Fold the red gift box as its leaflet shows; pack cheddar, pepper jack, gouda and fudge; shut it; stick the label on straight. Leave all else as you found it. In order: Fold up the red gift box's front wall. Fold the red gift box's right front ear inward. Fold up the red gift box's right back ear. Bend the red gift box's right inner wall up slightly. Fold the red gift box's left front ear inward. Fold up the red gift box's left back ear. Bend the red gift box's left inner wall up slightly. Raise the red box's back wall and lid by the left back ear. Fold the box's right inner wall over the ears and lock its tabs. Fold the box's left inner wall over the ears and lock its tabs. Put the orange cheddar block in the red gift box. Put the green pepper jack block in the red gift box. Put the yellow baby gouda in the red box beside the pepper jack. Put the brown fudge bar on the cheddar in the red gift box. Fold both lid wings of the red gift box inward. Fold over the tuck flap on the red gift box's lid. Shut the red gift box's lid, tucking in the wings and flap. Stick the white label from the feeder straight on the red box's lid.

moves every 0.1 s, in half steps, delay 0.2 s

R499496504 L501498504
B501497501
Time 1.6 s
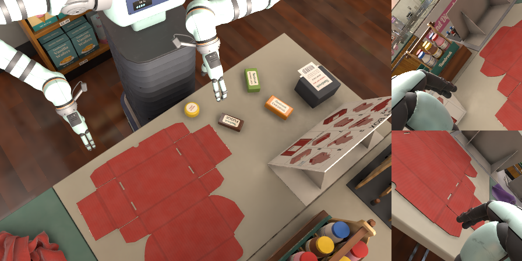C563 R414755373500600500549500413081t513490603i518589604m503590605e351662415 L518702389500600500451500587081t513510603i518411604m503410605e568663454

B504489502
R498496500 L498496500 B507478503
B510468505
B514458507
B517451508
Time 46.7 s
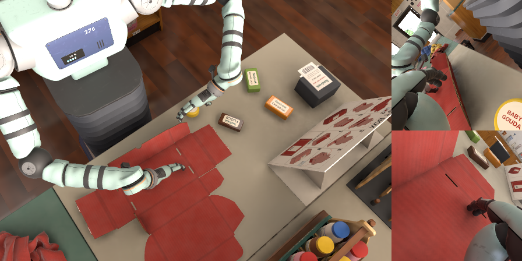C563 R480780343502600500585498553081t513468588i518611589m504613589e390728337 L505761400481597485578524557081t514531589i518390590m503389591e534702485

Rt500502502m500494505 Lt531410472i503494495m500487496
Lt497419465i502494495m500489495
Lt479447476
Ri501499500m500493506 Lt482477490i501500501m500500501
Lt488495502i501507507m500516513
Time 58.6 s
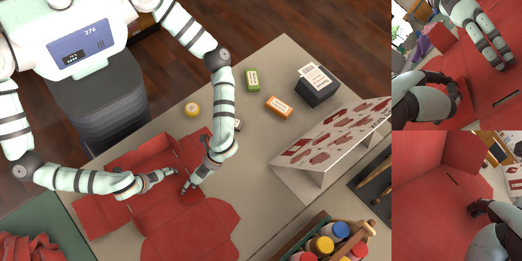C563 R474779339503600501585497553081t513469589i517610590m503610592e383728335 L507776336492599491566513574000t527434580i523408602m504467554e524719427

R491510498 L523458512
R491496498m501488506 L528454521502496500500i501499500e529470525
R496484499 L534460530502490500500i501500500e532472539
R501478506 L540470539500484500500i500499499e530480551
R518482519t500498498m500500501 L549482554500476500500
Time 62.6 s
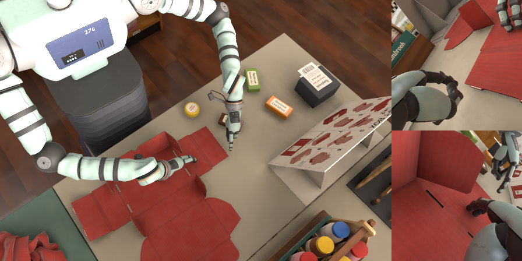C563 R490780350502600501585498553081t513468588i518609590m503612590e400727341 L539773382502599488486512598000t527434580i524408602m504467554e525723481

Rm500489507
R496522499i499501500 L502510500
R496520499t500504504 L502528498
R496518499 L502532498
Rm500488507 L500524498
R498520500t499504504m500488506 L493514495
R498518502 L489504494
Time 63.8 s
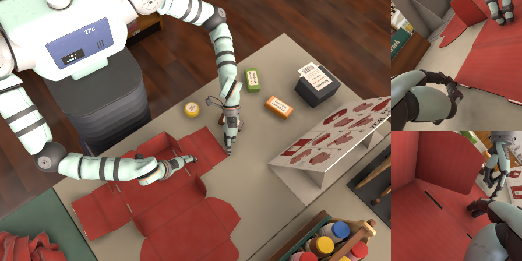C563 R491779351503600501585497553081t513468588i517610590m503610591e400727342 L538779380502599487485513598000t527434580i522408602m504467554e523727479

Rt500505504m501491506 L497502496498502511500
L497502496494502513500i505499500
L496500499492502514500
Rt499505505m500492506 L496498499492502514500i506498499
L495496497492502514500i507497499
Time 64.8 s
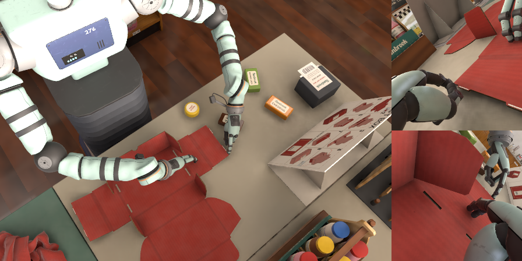C563 R491779351503600501585497553081t513468588i517610590m504609591e400727342 L537778379485596476482521596000t527434580i520410603m504467554e524725481

R494520499 L477470486497504507500i511495498
R493520497m500494505 L476470482i509497498
R493520497 L474472482
Rt499506506 L479478486i506498498
R494520499499498504500m500493504 L486484490502502498500i504499499
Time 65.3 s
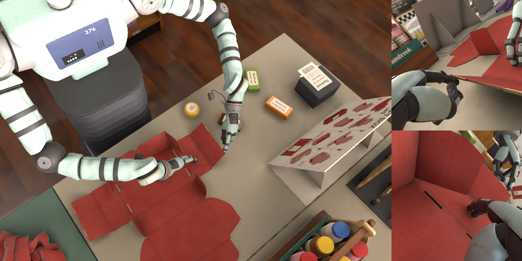C563 R491779351503600501585497553081t513469588i517610590m504611591e399727341 L533770376479594472480524595000t527434580i529407602m504467554e525723481

L500490500505502493500i502499499
Rm500493504 L519496513508502488500i499500500
R493512497 L526488520508500486500
R493498497 L528476519510500486500i498499500
R491486498t499505504 L512464500508510488500i498500500
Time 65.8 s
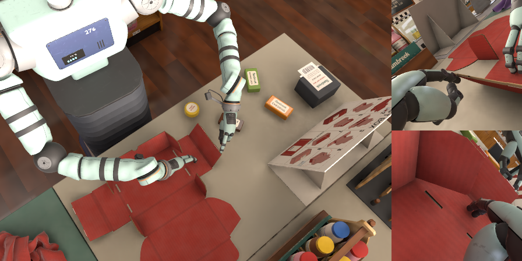C563 R490779351502600501584498554081t513469589i517610590m503611591e400727341 L532768376483595476483521596000t527434580i532407601m504467554e526722480

R489480496 L491454471504524491500i495501501e520480468
R473480485500502500500t500500499m500500499 L475450456503532493500i495501501
R449486469t501496497m500505497 L471450453501534494500i496501501
R433492458t501495496m500506496 L473450452501534494500
R426496453 L472454450501534496500i499500500
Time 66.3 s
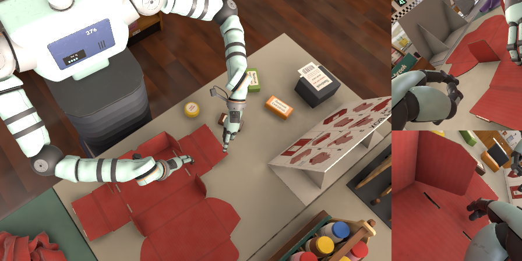C563 R488776349501600500585499553081t512473593i517610590m503605595e396726338 L534758373490598483499517599000t527434580i527407602m504467554e531715476

R426500453t500498498 L472468450501534496500
R431502456 L474482450501534496500
R452510470 L475492452501534496500
R479520488 L473498452501534496500
R496524499 L475500452499532496500
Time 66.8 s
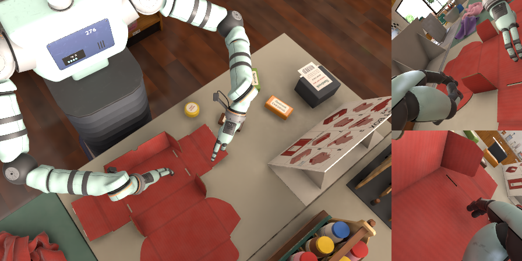C563 R469776336501600500585499553081t513469589i517610590m503610591e378726332 L527749359490599487532515593000t527434580i524408602m504467554e535712458

R498520502 L475500452499532496500
R498518502 L473500452501534494500
R498522500 L472500450501534494500
R498522500 L474500450501532496500
Ri501499500 L476500450501532496500
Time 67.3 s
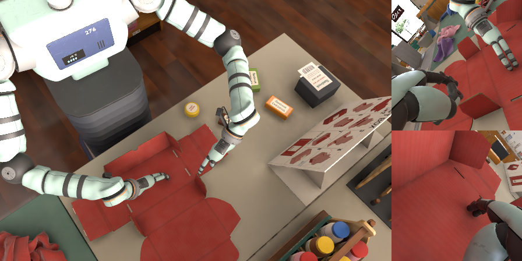C563 R466780334502600500585498553081t513468589i517611590m503612589e377728333 L520749346490599491561513578000t527434580i524408602m504467554e531713437

Rt500501500m501497503 L479500455501528496500
L485500466501522496500
Ri500499501m500496504 L490500479499514496500
Rt499501501m500496505
Rt500501501
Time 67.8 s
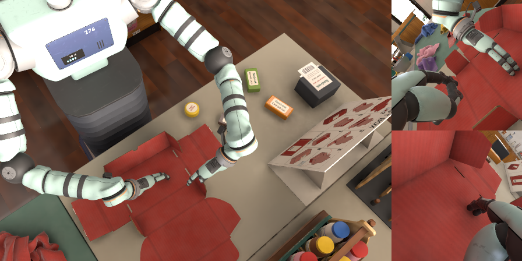C563 R467780334502600500585499553081t513468588i518611589m504613588e377728333 L514750333492600495581509558000t527434580i524408602m504467554e524709417

Rm499495505
Rt500501501i500498501m500495505
Rt500501502m500494505
hold
Rt499502502i500499501m499494506 Lt500507508i499501501m500501505
Rt499502502 Lt497528522i496502501m500498522
Rm499493506 Lt492552527i494503502m500475546
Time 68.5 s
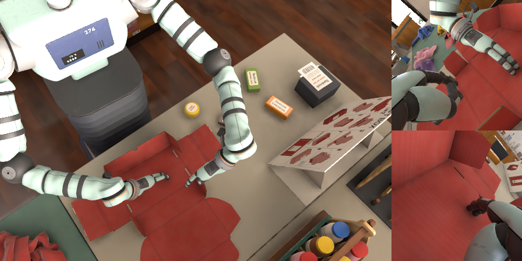C563 R467780334502600500585498553081t513468588i518610590m504612589e377728334 L513750332493600495582509556000t527435580i524408602m504467554e523709416

Lt488561518m499455545
Rt499502503 Lt488553505i497502501m499446530
Rm500492506 Lt492534497
Ri499500501 Lm500480500
hold
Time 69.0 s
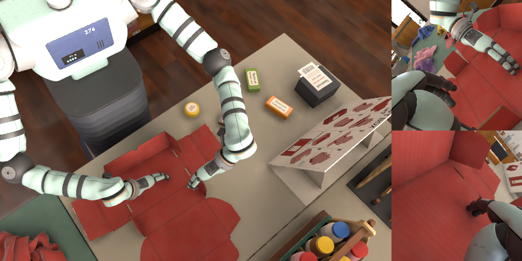C563 R467780334503600500585498553081t513468588i518609590m503612590e377728334 L513750333493600495582509556070t516499606i518411604m504423606e523709416

Rm499491506 Lt499498500i500502501m500500499
Rt499503503 L500504498500498500500t499496501i500509501m500505500
Ri500500499 L497510496500494500500t499494501m500506500
L496514499502494500500t500494500m500506500
Rm500490505 L498516500t500495500i500505500m500506500
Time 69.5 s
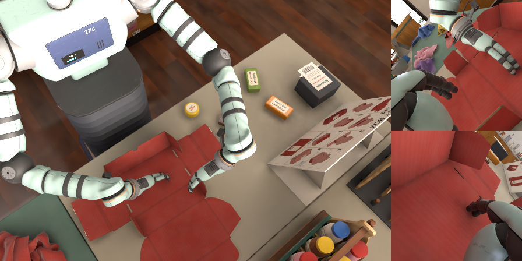C563 R467780334502600500585498553081t513468588i517610591m503612590e377728334 L513751332493600495582509557079t513506604i518416605m504414605e523709416

L500516500t500496500i500506500m500506500
L502516500t500495500i500506500m500506500
Rm500490506 L502514500t500495500i500506500m500505500
L500514500t500495500i500506500m500505500
Rm500489507 L500512500t500495500i500506500m500505500
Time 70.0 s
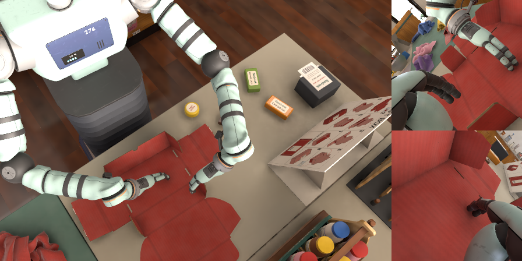C563 R467780334502600500585498553081t513468588i517610590m503612590e377728334 L513755332493600495581508559062t513499605i518426605m504423605e522711416

Ri501500500 L500512500t500495500i500505500m500505500
Rt499504504 L500512500t500496500i500505500m500505500
L500510498t500496500i500505500m500505500
Rm500488507 L502510498t500496500i500505500m500505500
L502508500t500496500i500505500m500505500
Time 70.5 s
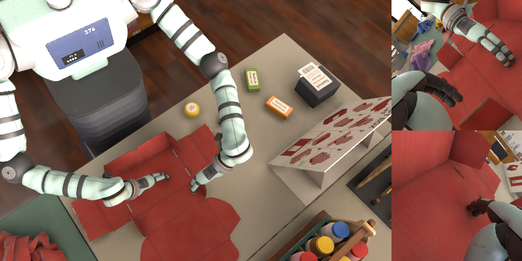C563 R467780334502600500585498553081t513468588i518610590m504612590e377728334 L512759332493600495581508559048t513492605i518434605m504430605e521713416

L500508500t500496500i500505500m500505500
L500508500t500496500i500505500m500505500
Rm499487507 Lt500496500i500504500m500504500
L500502500t500495500i500505500m500504500
Rt499504505 L500502500t500495500i500505500m500504500
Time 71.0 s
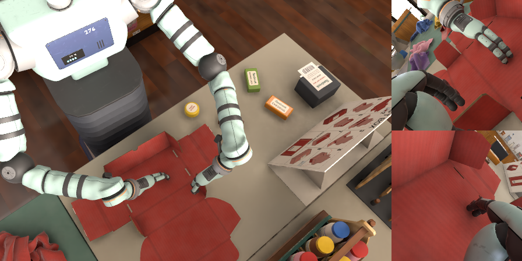C563 R467780334502600500585498553081t513468588i518610590m504612590e377728334 L512762332493600495581508559035t513487605i518441605m504438605e520714415

Rt499505505m500487508 Lt500495500i500505500m500504500
Lt500495500i500505500m500504500
Rm500486508 Lt500495500i500505500m500504500
Lt500495500i500505500m500504500
Lt500495500i500505500m500504500
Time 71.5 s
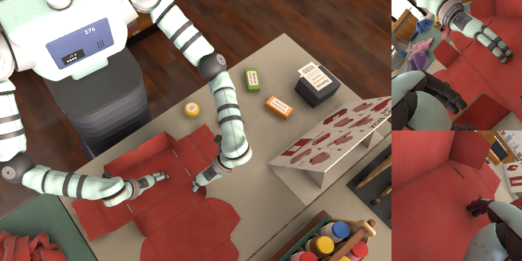C563 R467779334502600500585498553081t513468589i518610590m503612590e377728334 L512762332493600495581508559022t513480605i518448605m504443605e519714416

Lt500495500i500505500m500504500
Lt500495500i500505500m500504500
Lt500495500i500505500m500505500
Rm500485507 Lt500495500m500505500
Lt500495500m500505500
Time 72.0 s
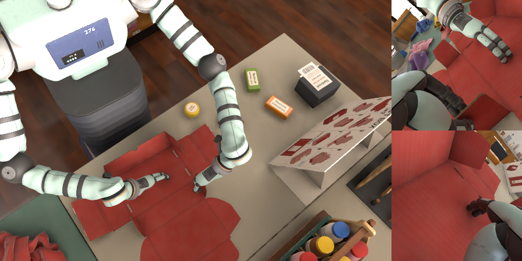C563 R467779334502600500585498553081t513468588i518610590m503612590e377728334 L512762332493600495581508559009t513473605i518455606m504449605e519714415

Rt498506505 Lt500494500m500505500
R496524501 Lt500500499m500505500
Lt501489496i499509496m500502498
Rm500485508 Lt503474488i497520491m500506496
Lt505462477i496527484m500510493
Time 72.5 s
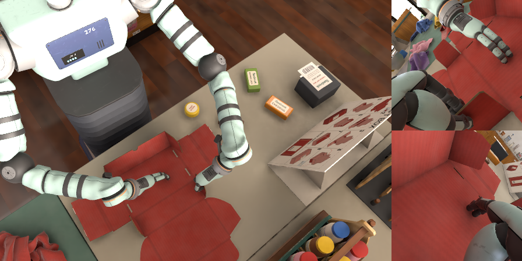C563 R467780334503600500585498553081t513468588i518610590m503611590e377728334 L512762332493600495581508559001t513470605i518457606m504456606e519714416

Rm500484508 Lt506462475i496528482
Rt499506506 Lt506462475m501511494
Lt506462475
Li496528482
L500496502498500500500t506463476
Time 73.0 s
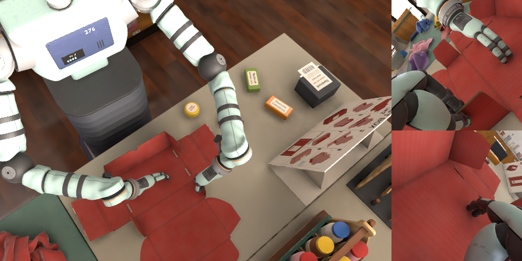C563 R467780334503600500585498553081t513468588i518610590m503611590e377728334 L512762332493600495581508559000t513467604i518458605m503457604e519714416

Rt499507506 L497494505
Rm500483508 L496492509498500498500
L492490514495502495500
L488486521493504493500
L483486528491502494500
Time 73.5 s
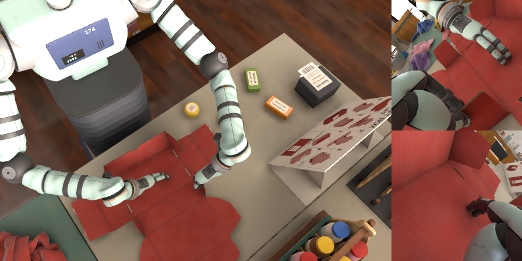C563 R467780334503600500585498553081t513468588i518610590m504611590e377728334 L512761334494600493581509559000t513467604i518459605m505457604e521715418

L480486532489502494500
L476490537489502494500
Rt498507506 L473494538488500492500
Rm497482508 L468500537490494492500
L466504535490488492500
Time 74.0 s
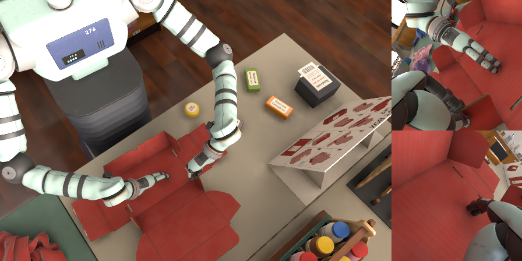C563 R467780335502600501585498553081t513468588i518610590m505611590e377728334 L507759341502598482582509557000t512467604i518459605m505458604e525719431

L465510529491480494500
Rm497482508 L465516521493476493500
L466518516493472493500t509462475i496529481
L468520512493470493500
Rm497481508 L469520506495468495500
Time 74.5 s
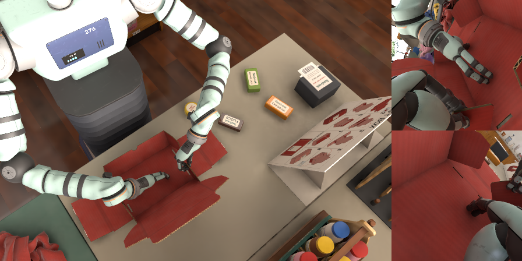C563 R467780335503600500585498553081t513468588i518610590m504611590e377728334 L499761348515595474572508569000t510467604i518459605m505457604e526725444

Rt499508506 L471520499497466494500
L477516496499468494500t511463475
Rm497481508 L482512493499470496500
L486508490500476500500
L488506492500480500500
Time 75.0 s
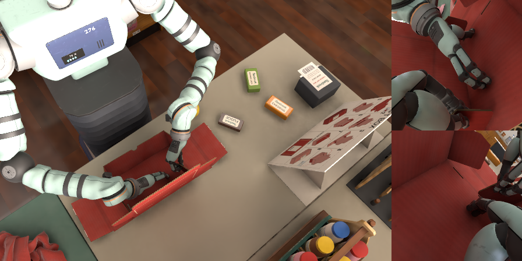C563 R467780335503600501584497554081t512468588i518610590m504611590e377728334 L493765349529593476548508587000t510467604i518459605m505457604e517735447

L491510496500488500500
Rm496481508 L493516497t512463475
L498516498502498502500
Rm497481509
Rt500508507
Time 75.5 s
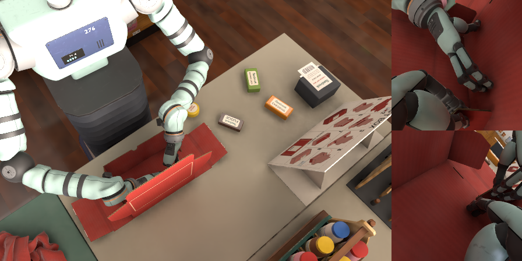C563 R467780335503600500584497554081t512468588i518610590m503611590e377728334 L491767348533592478537508593000t511467604i518458605m505457604e511740446

hold
Rt501508507m498480509
R497514496 L502512498
R497500496e500504502 L502518498t512463475
R495478495 L502516498
R491454494m499485505 Lt507463476i496528482
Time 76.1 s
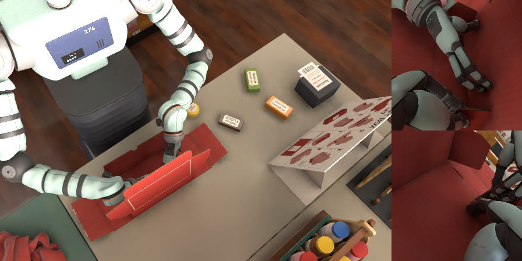C563 R467779335503600500584498554081t512469589i518610590m503610591e377728334 L491767348533592479536508593000t511467604i518458605m505457604e510741446

R488426492500500502500t501498498m501501499
R486410492t500494495m502514494
R489414496502506498500m502517493
R496426499505516493500t500495496m502513494 L504514499
R502434502506524489500
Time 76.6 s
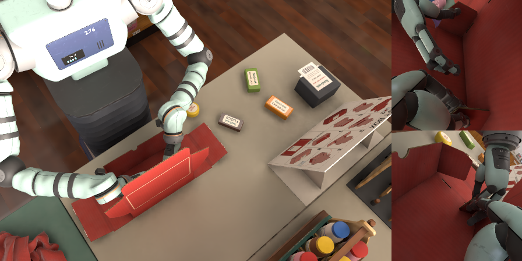C563 R464764333502600500585498553081t513473593i518610590m502598597e373722328 L491768348533592479536508593000t511467604i518458605m505457603e510741446

R505440505506528487500
R507444507505528485500
R507446507505528485500i499500500
R509448504507530484500
R511450502507530484500
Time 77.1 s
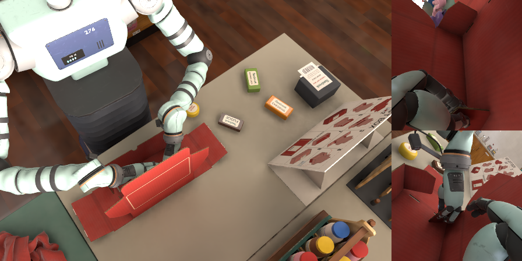C563 R464746334513599503593487533081t513469589i518610590m504611591e366717325 L491768348533592479536509593000t511467604i518458605m505457603e510741446

R522460496503530485500
R536476485502530487500
R545486477502530487500
R548492473500530488500
R543500469498528488500
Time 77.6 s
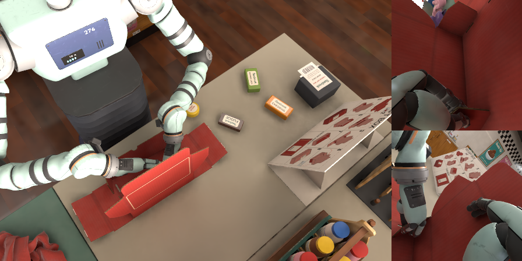C563 R470735333527596501596473504081t513469589i517610589m504611591e366718326 L491768348533592479536508593000t511467604i518458605m505457603e510741446

R539506468498524490500m498502499
R531508472499518492500
R521506480497514494500m497503499
R487504505498514500500m497503499e493526518
R443504533501518506500m497502499
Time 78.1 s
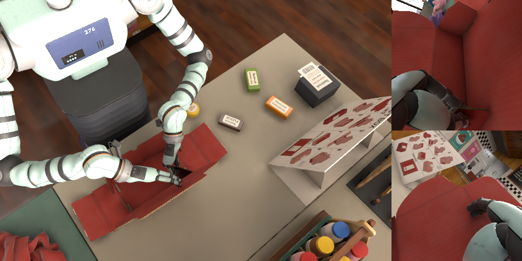C563 R481735325536593494591464482081t513469589i517610590m505609591e374724330 L491768348533592479536509593000t511467604i518458605m505457603e510741446

R419504548503520507500
R411504547503520507500
R410506531504520509500
R410508509505518513500m501499500
R410510488507518513500
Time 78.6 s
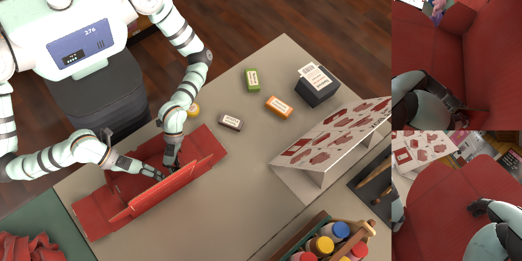C563 R466736332532594489588466467081t513469589i517610590m502612590e364731336 L491768348533592479536509593000t511466604i518458605m505457604e510741446

R409514470508518513500
R407514462507518515500
R407514461507518515500
R407516461508518513500
R409516462510516512500
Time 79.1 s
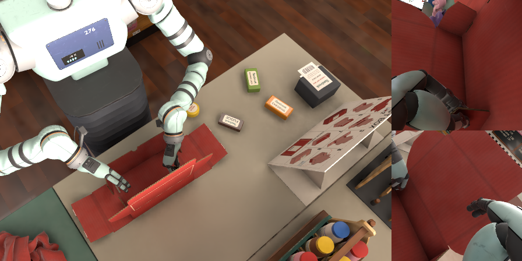C563 R441739328520597490584478450081t513469589i517610590m503611590e344729338 L491768348533592479536509593000t511467604i518458605m505457604e510741446

R416520465513514506500
R425528469518512499500e427478542
R434536474523510492500
R440540475526508485500
R443542476527506481500
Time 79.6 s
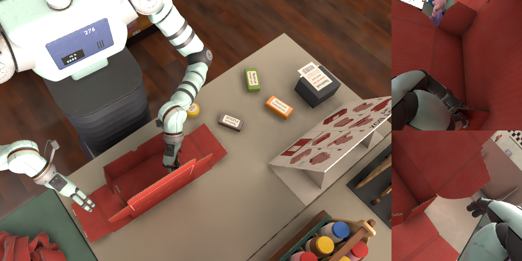C563 R417746318513599500576489436081t513469589i517610590m503611590e322720345 L491768348533592479536509593000t511467604i518458605m505457604e510741446

R443544476527506481500
R445544476527506481500
R449544477525506481500e482506532
R463546485520506486500
R480552494515504491500
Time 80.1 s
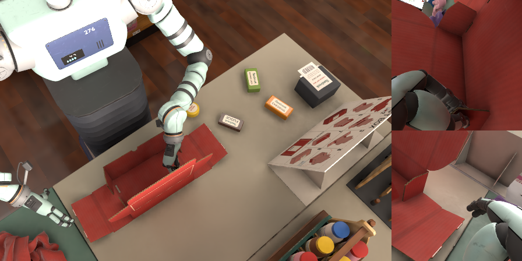C563 R401758312531592524571494430081t513469589i517610590m503611590e309716357 L491768348533592479536509593000t511467604i518458605m505457604e510741446

R496554501507502495500
R507552507
R512542508
R509528506
R505514505
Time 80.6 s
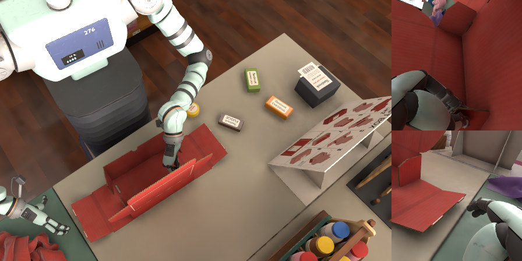C563 R396772311540586533568496427081t513469589i517610590m503611590e311724362 L491768348533592479536508593000t511467604i518458605m505457604e510741446

hold
R502498502
R502498500
hold
R502498500499500504500 L502514502
R502496498494500509500 L502518502
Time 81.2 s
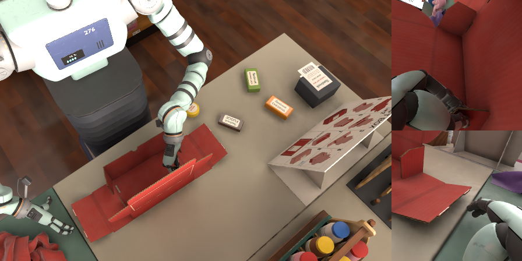C563 R397776311540586533568496427081t513469589i517610590m503611590e313726363 L491768348533592479536508593000t511467604i518458605m505457604e510741446

R500494498494500509500
R500496498495500507500
R516498507
R537500522502500498500
R546502530505500495500
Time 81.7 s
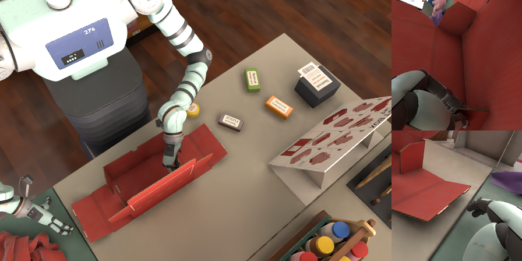C563 R397776311534589529568497427081t513469589i517610590m503611590e312725362 L491768348533592479536509593000t510466603i518458605m505457604e510741446

R547500534505500495500
R549498535501500496500i501500500e523530512
R554494537e527534513
R542482527494502501500
R525470516491504504500
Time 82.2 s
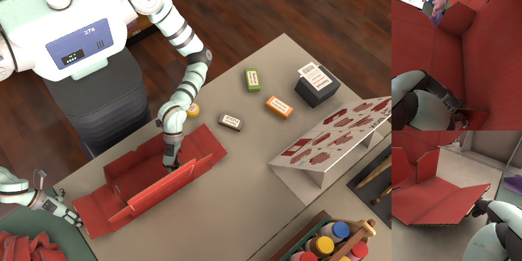C563 R408777319537587531568497427081t513469589i516610589m503611590e317731364 L491768348533592479536509593000t510466604i518458605m505457604e510741446

R516464511489504506500i501500500
R516462511489502506500
R519462513489502504500
R523464514489502504500i502500500
R525468516489502504500i502501500
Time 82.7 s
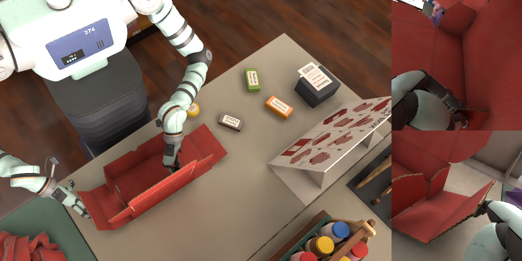C563 R415770323535591523566493425081t513469589i517610590m503611590e320735365 L491768348533592479536509593000t510466603i518458605m505457604e510741446

R528470519487500505500
R535470524487500507500i503501500
R542470527485502507500
R546476528481508508500
R546482528477516508500
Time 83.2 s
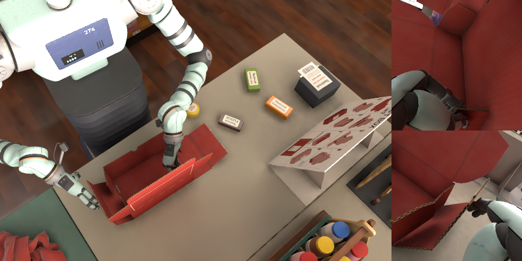C563 R422761328531594511565488425081t513469589i517610590m503611590e326739365 L491768348533592479536509593000t510466603i518458605m505457604e510741446

R541492525476524504500
R531504523478526500500
R525510524478528502500i501500500
R523512522478528504500
R517508515484520503500
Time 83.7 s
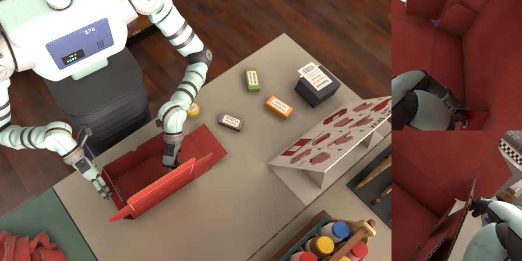C563 R433758334527595487552474418081t513469589i519610590m503611590e342751375 L491768348533592479536509593000t510466603i518458605m505457604e510741446

hold
Ri500498501
hold
hold
R508500500496502501500t500502502i500497503m500498502
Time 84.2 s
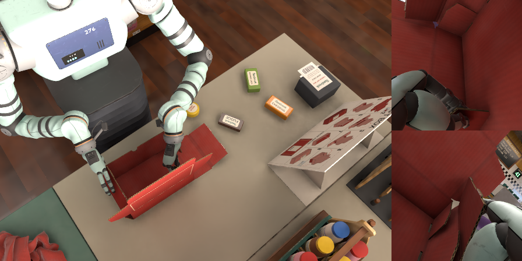C563 R436760337522594473540466415081t513469589i518611589m503611590e349755384 L491768348533592478536509593000t510466603i518458605m505457604e510741446

R514498499492502501500t500507506i500492507m500493506
R515496495492500501500t500512509i500487510m500488509
R515498491492500501500i501488509m500489509
R515498491494498501500t500505504i501492505m500495503
R517498491494494501500t500495497i501497502m500500499
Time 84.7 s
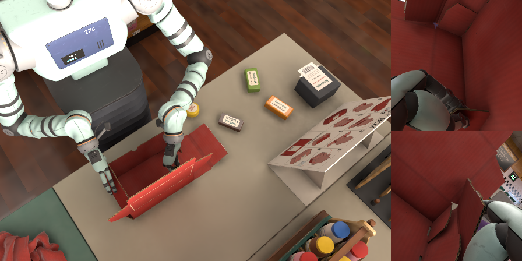C563 R438759336522592468539462416081t513473593i517606594m503605595e351755383 L491768348533592478536509593000t510466603i518458605m505457604e510741446

R517500493496488503500t500497498i501496502m500500499
R515500495496482503500t501499498i501495502m500498501
R516500499498472502500t501504502e477484451
R516502501505466505500t501504502e474478440
R518506501512466510500e489478441
